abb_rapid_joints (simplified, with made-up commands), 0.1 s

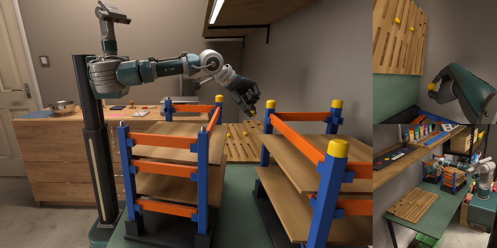R joints 91 64 -84 71 96 -48 -61, 692 -423 217, 47 -35 -81, 60 80 0, 8, tips 15 30 125, 15 63 125, 7 44 68, -10 41 61, -22 40 55. Torso joints 740. Base. Camera 510 -1112 400, -6 95 -31, 100 5 -2
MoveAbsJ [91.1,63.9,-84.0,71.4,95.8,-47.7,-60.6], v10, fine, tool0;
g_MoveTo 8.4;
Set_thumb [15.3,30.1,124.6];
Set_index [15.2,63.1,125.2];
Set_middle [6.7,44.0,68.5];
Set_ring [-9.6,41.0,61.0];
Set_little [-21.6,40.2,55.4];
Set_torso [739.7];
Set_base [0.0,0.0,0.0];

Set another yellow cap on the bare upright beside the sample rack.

MoveAbsJ [93.8,66.5,-83.2,70.0,92.0,-51.3,-56.4], v400, fine, tool0;
g_MoveTo 0.0;
Set_thumb [15.8,34.7,123.6];
Set_index [15.5,59.1,124.2];
Set_middle [6.6,44.0,68.3];
Set_ring [-9.6,40.9,61.4];
Set_little [-21.4,40.2,55.3];
Set_base [-0.1,-0.1,0.0];
